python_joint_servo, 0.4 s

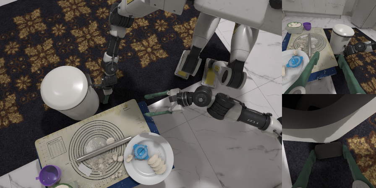R joints 37 36 -19 67 -13 -37 89, 442 -576 49, 21 -25 -95, -77 -63 0, 94. L joints 94 8 -92 105 -10 -44 57, 507 -238 450, 32 -79 -52, -93 -37 0, 70. Torso joints 18. Camera 730 -208 1330, -29 -9 -95, -34 94 1
right.servo_j([0.638, 0.632, -0.337, 1.164, -0.223, -0.654, 1.557])
right.gripper.move(0.094)
left.servo_j([1.639, 0.140, -1.614, 1.839, -0.167, -0.764, 0.997])
left.gripper.move(0.070)
torso.move(0.018)

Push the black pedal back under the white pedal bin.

right.servo_j([0.651, 0.631, -0.340, 1.144, -0.207, -0.647, 1.549])
right.gripper.move(0.124)
left.servo_j([1.639, 0.141, -1.613, 1.839, -0.167, -0.763, 0.997])
